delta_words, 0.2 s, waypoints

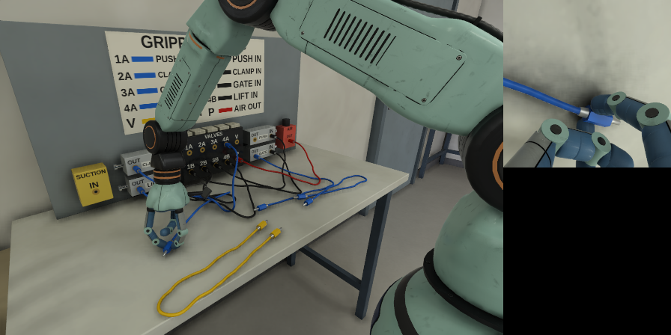R -198 399 515, -2 98 -20, -13 -20 -97, 22, tips 0 28 102, 13 5 144, -13 6 144. Base. Camera 413, 0 37 93, 100 1 0

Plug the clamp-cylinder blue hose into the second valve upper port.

R right 0 close 16i486496492m514495492 B500500500
